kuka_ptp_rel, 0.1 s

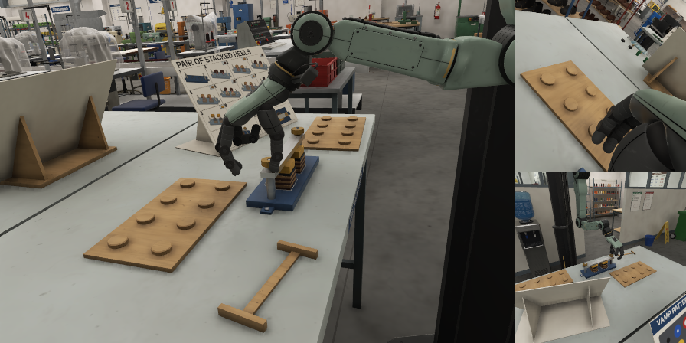R joints 46 -12 117 6 -69 -9, 388 -268 99, -1 1 -100, 79 -61 -1, 54, tips 23 16 149, 31 89 150, 8 89 150, -13 48 80. Torso joints 830. Base. Camera 748 337 368, -48 -79 -38, -84 54 -7

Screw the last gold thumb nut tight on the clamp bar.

PTP_REL {A1 0.62, A2 0.56, A3 -0.52, A4 0.53, A5 0.13, A6 -1.10}
GRIP(44.5)
SET_thumb({thumb_x 0.3, thumb_y 1.9, thumb_z 0.1})
